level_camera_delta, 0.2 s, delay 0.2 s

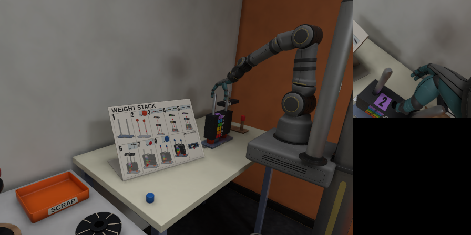R 243 252 1233, -13 99 -11, -68 -1 73, 69, tips 12 -2 104, 18 80 105, 4 80 105. Base. Camera 515, 1 30 96, 100 -5 0

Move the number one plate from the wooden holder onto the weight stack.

R523443575513498491499t501500500i500500500m500500500 B500500500
